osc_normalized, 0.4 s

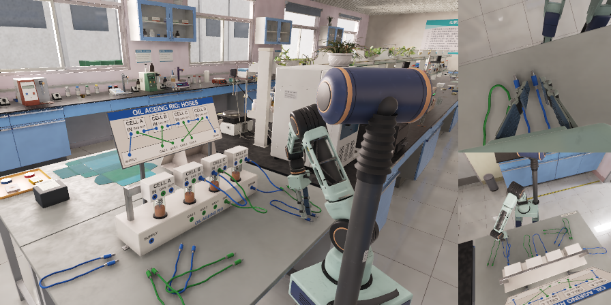R 397 -160 38, -29 -11 -95, -37 93 0, 30. Base. Camera -441 663 727, 83 -43 -34, -45 -89 2

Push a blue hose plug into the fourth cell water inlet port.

[-0.008, 0.000, -0.090, 0.000, 0.000, 0.000, 0.57, 0.000, 0.000, 0.000]
